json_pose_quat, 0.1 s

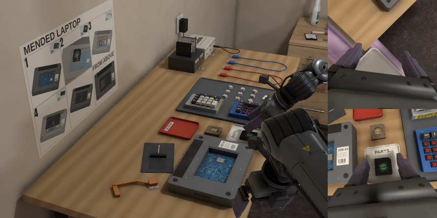R 505 -235 61, 66 3 -75, 5 -100 0, 66. L 390 231 130, 23 -27 -93, -81 -59 -3, 94. Camera 312 979 797, 33 -80 -50, -92 -38 0
{"right": {"position": [0.505, -0.235, 0.061], "rotation": [0.006, -0.934, -0.023, -0.356], "gripper": 0.066}, "left": {"position": [0.390, 0.231, 0.130], "rotation": [0.068, 0.876, -0.447, 0.167], "gripper": 0.094}}

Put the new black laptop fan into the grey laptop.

{"right": {"position": [0.505, -0.233, 0.059], "rotation": [0.001, -0.934, -0.011, -0.356]}}
